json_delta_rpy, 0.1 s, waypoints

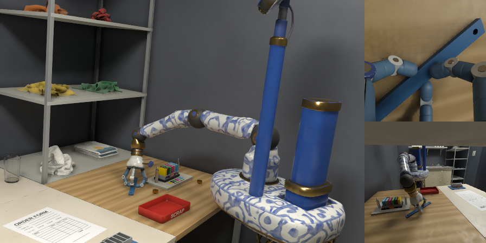R 582 263 4, -28 22 -93, 22 96 16, 20, tips 0 -20 132, 13 8 131, -16 11 132. Base. Camera -920 1199 687, 77 -61 -19, -60 -79 10

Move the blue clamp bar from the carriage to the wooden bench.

{"arm": {"position": {"x": 0.3, "y": 0.5, "z": -1.5}, "rotation": {"roll": 0.1, "pitch": 0.1, "yaw": 0.0}, "grip": 0.18, "thumb": {"thumb_x": 0.0, "thumb_y": -2.5, "thumb_z": 0.0}, "index": {"index_x": 2.5, "index_y": 1.5, "index_z": 0.0}, "middle": {"middle_x": -2.7, "middle_y": 1.3, "middle_z": -0.1}}, "base": {"forward": 0.5, "left": -0.1, "turn_left": 0.0}}
